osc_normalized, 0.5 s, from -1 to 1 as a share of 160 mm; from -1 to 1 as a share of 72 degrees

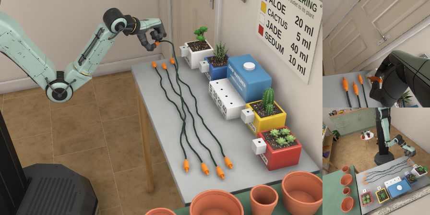R 613 267 121, 38 13 -92, 47 82 31, 2, tips 22 39 128, 25 66 131, 8 54 76, -14 52 68. Camera 792 -1160 907, -10 79 -61, 99 9 -5

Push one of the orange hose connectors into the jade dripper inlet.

[0.373, 0.185, 0.093, -0.161, -0.356, 0.195, 1.00, 0.003, 0.023, -0.016, 0.002, -0.020, -0.016, 0.000, 0.000, 0.000, 0.000, 0.000, 0.000]
